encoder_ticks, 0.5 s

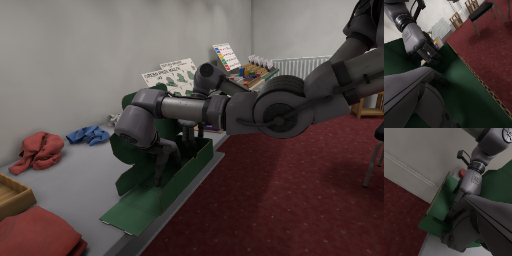R joints 32 -8 90 25 -104 -53, 571 -131 830, -2 -4 -100, 41 91 -4, 16, tips 15 32 123, 22 61 124, 5 64 123, -12 43 55, -28 40 51. L joints 56 -15 38 30 -89 -90, 636 3 796, 10 -4 -99, 20 98 -2, 96, tips 15 9 123, 25 -99 126, 5 -107 125, -11 -40 66, -27 -38 59. Torso joints 366. Base. Camera 394 534 1150, 25 -90 -36, -97 -23 -11
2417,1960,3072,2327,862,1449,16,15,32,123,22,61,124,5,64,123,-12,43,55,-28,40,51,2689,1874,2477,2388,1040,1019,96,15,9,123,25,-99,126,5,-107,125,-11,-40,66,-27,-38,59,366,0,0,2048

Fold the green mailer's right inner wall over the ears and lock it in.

2413,1960,3072,2322,861,1449,22,15,29,123,22,63,124,5,67,123,-12,43,56,-27,40,51,2676,1873,2480,2379,1042,1012,83,15,7,124,25,-92,127,5,-107,125,-11,-40,66,-27,-37,60,365,0,0,2048
